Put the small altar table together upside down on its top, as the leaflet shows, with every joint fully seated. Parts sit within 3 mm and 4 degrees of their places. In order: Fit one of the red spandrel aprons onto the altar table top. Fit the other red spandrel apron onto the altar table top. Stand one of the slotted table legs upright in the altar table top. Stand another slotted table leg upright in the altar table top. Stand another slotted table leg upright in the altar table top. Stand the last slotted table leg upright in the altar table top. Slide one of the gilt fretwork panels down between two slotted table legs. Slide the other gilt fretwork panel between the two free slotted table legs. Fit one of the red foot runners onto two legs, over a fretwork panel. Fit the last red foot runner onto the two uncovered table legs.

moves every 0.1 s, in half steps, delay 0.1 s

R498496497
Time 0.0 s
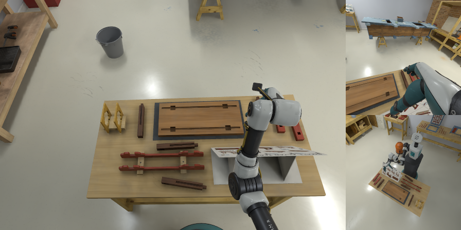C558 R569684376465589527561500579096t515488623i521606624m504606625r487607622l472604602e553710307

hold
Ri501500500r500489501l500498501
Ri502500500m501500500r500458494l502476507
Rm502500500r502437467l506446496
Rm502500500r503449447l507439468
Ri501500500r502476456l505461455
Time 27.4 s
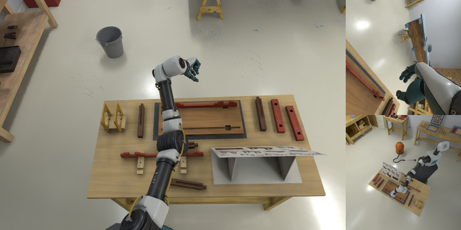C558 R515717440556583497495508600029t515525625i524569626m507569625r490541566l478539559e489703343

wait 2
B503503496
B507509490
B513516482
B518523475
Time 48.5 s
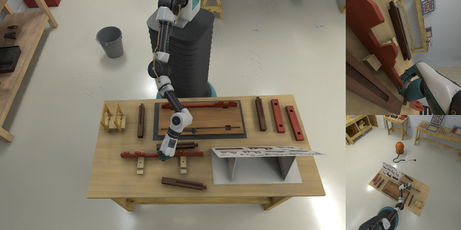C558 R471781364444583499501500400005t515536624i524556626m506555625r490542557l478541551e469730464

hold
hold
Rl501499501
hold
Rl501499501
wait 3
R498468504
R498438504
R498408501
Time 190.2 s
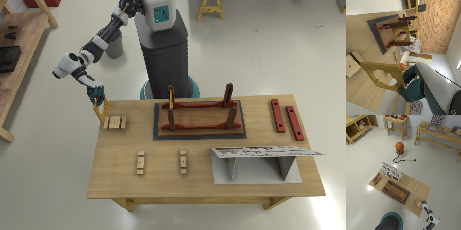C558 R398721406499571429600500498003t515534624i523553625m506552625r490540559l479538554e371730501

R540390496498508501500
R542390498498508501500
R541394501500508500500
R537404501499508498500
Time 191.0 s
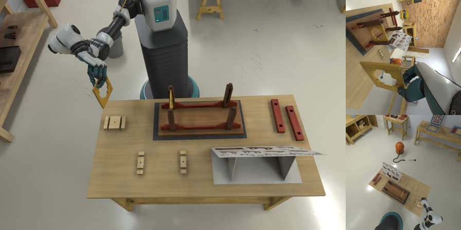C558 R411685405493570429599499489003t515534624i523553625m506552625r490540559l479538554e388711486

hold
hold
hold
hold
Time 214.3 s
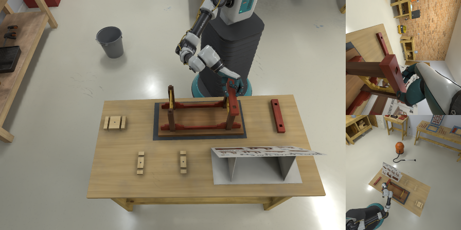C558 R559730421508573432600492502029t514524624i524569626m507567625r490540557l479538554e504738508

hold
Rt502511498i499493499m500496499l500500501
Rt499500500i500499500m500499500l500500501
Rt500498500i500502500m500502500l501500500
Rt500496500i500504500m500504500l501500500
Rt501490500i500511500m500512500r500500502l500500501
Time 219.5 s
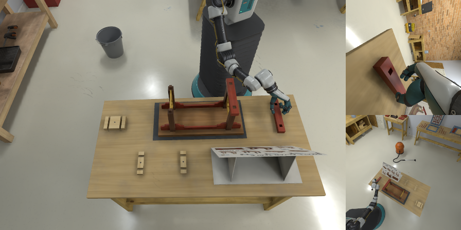C558 R630780425499579439600500498038t515520624i524573625m507574625r490541566l479539559e565763515

R501518494t500507500i500501500m500495500
Rt500502499i499497499
R500508500t502512497i499493498m500496498r500500498l500500498
R500508500t502521494i499488497m499491497r500500497l501500497
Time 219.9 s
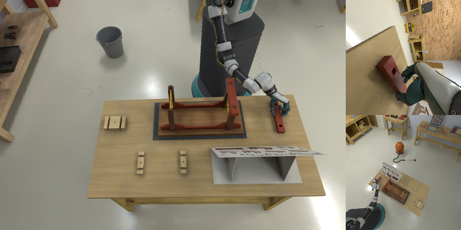C558 R630783424499578438600499498031t515522624i524569625m506568625r490541566l478539559e565763514

Rt503524493i499488497m499490496
Rt503524493m500490497r500500497l501501497
Ri498488497r499500497
Rl500500498
Rr500500497l500500498
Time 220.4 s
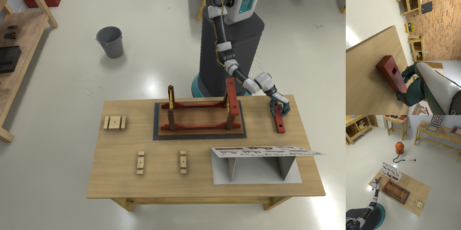C558 R630783424499578438600499498029t515523624i523568625m506567624r490540561l479540555e565763514

hold
Rr500501497l500501498
hold
hold
Rm500492498r500500499l501498501
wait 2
Rl501499501
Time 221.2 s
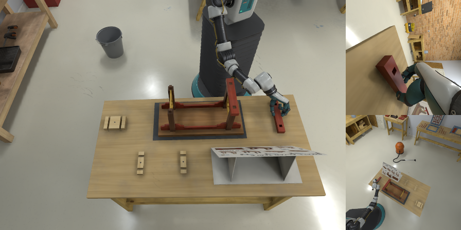C558 R630783424499578438600499498030t515523624i523568625m506567624r490541557l479538554e565763514

hold
Rm500493498
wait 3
R498486501
R500466500
R502436496
R506412495l500500501
R506392495
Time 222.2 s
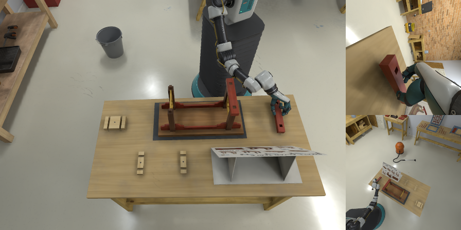C558 R630778423499579439600500498029t515524624i524569625m507567625r490541557l479538554e565762513

R507380492
R507372489
R506372488m500493498
R507374489
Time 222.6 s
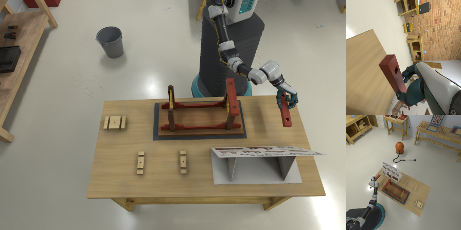C558 R631757421499579438600500498029t515524624i524569626m507567625r490541557l479538554e568753505

R505372491
R498372491
R485378494
R457390493
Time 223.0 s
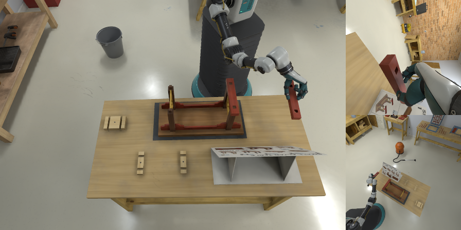C558 R631730418499579439600500498029t515524624i524569626m507568625r490541557l479538554e572735496

R429408495
R399440495
R385466499499500498500
R377490503
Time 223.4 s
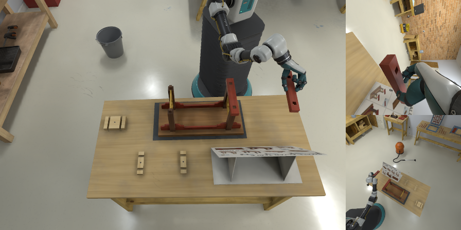C558 R620715417499579438600500498029t515524624i524569626m507568625r490541557l479538554e565728491

R380498506500498500500
R378502507
R380502506
R380500506
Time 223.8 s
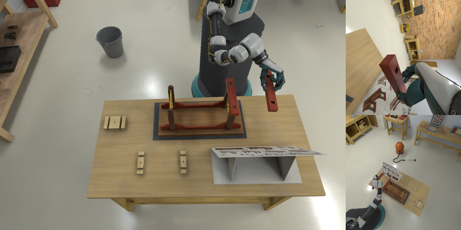C558 R592715417500579438600499499029t515524623i524569626m507568625r490541557l479538554e541731491

R380500506
R377500505501498502500
R377500505
R377500505
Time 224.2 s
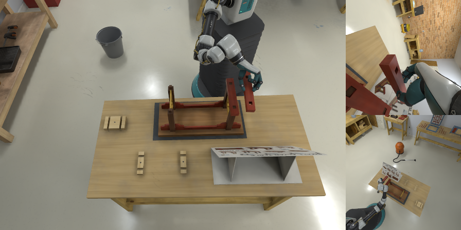C558 R572715418500579438600499499029t515524623i524569626m507568625r490541557l479538554e526730494

R380500506
R378500504
R380498506
R378498504500498500500
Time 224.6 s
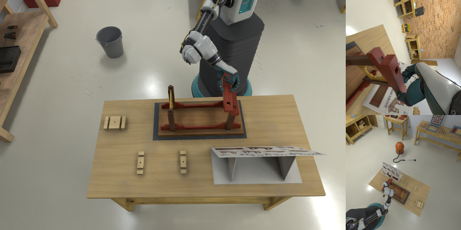C558 R544716418501579439600499500029t515524623i524569626m507568625r490541557l479538554e505726502

R378496504
R377496503
R378494504500502503500
R380492503
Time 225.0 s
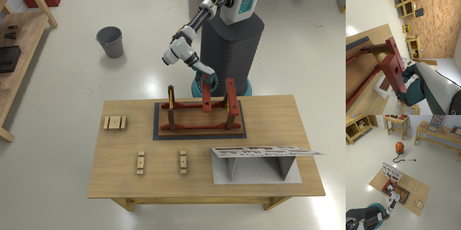C558 R520716418502579439600499501029t515524623i524569626m507568625r490541557l479538554e495720507

R380492503497502502500
R385498506
R392504509
R409508511500500500500
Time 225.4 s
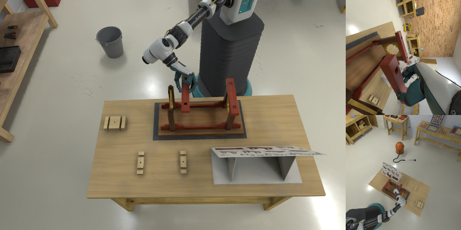C558 R497716418501578438600500500029t515524623i524569626m507568625r490541557l479538554e492713509

R432510510502498499500
R457512511
R478512507
R492516506
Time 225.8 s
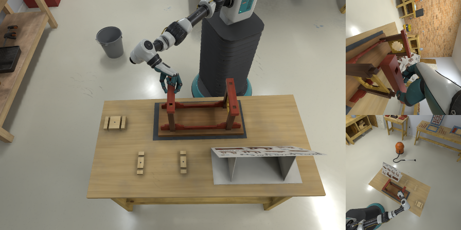C558 R485718419502578438600498501029t515524623i524569626m507568625r490541557l479538554e492708508

R499514506
R502508506
hold
hold
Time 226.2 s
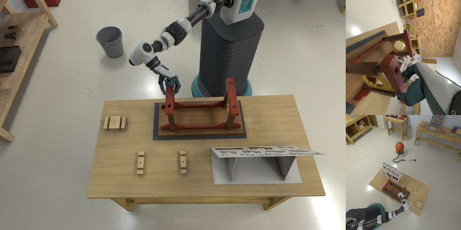C558 R483722420502579438600499501029t515524623i524569626m507568625r490541557l479538554e491710509

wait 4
R505496506
R506496508
hold
hold
